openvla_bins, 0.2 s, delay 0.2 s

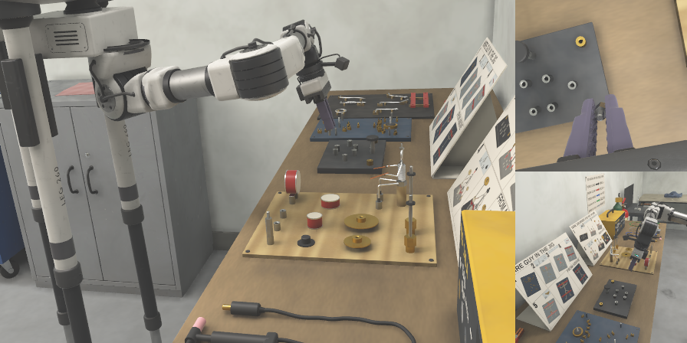R 176 -118 1445, 36 90 25, -25 35 -90, 11. Base. Camera 521, -8 -94 -34

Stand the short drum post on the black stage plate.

144 117 162 128 128 128 0 128 128 128
